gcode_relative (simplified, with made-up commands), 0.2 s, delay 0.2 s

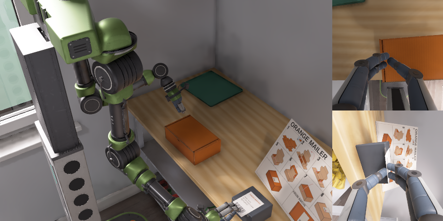R 378 -471 78, 99 3 -11, 11 1 99, 0, tips 0 -7 145, 12 6 146, -12 6 147. L 487 100 156, 34 3 -94, -8 -99 -6, 0, tips 0 8 146, 12 -5 146, -12 -8 147. Base. Camera -259 -1206 1296, 36 71 -60, 87 -49 -6

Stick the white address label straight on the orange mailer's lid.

T1 G91 G1 X-21.7 Y-0.9 Z30.8 A-0.1 B1.7 C0.1 S0.0
T2 G91 G1 X-0.5 Y-0.2 Z0.2
T2 M100 (thumb) 0.0 -10.8 -4.1
T2 M100 (index) 0.0 8.0 -2.7
T2 M100 (middle) 0.0 9.3 -3.1
M100 (base) 0.0 0.0 -0.1
